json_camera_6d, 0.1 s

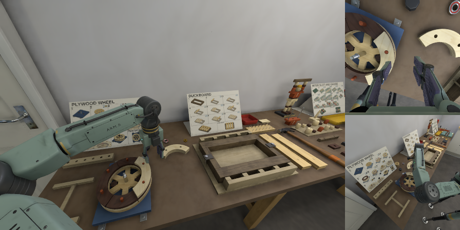R -86 188 529, 0 88 48, 82 -27 50, 55. Base. Camera 535, 0 -87 -49
{"arm": {"position": [-0.086, 0.188, 0.529], "rotation": [-0.574, -0.397, 0.716, 0.819, -0.275, 0.504], "gripper": 0.055}, "base": [0.000, 0.000, 0.000]}

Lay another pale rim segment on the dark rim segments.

{"arm": {"position": [-0.059, 0.165, 0.565], "rotation": [-0.832, -0.270, 0.485, 0.555, -0.404, 0.727], "gripper": 0.055}, "base": [0.000, 0.000, 0.000]}
